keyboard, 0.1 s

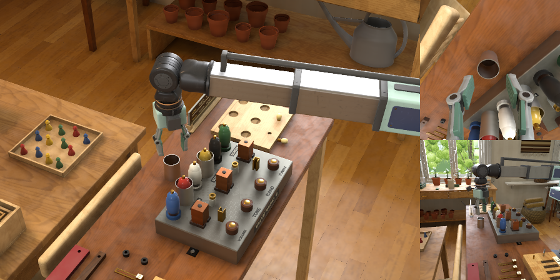R -108 1100 1253, 0 100 0, 95 0 30, 50. Base. Camera 1204, -1 65 76, 100 1 0

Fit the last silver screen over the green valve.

> f1
